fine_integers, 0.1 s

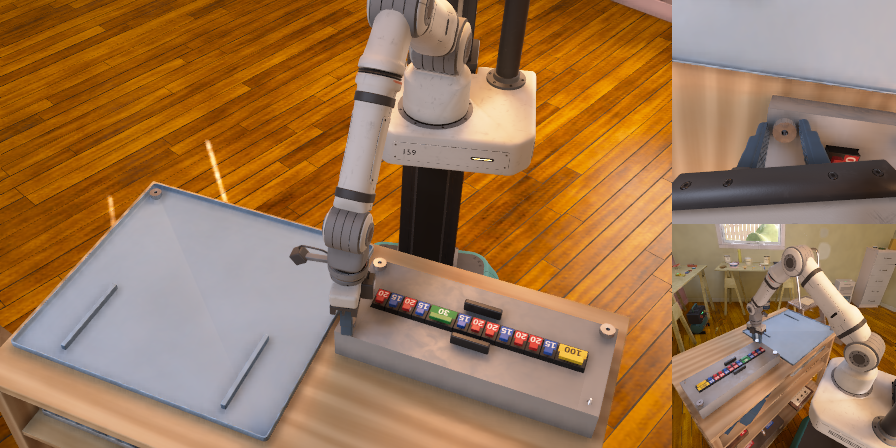R 625 -96 882, 0 0 -100, -100 -1 0, 34. Base. Camera 1563 72 2003, -72 -14 -68, -18 98 -2
62504,-9646,88157,-22296,22108,-29,3408,0,0,0

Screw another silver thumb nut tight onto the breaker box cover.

62483,-9673,88169,-27472,15241,-26,3408,-1,-1,-1
